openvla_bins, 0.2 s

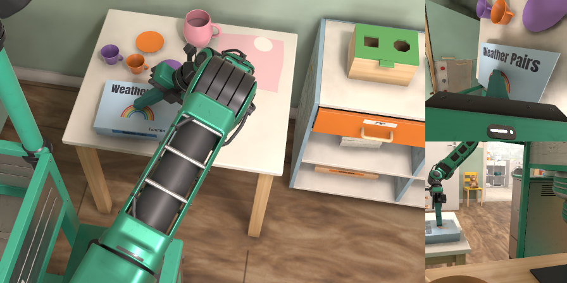R -198 -102 1508, -72 29 63, 69 45 57, 0. Camera 1287, 2 -53 -85

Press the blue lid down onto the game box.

128 129 129 128 128 128 0
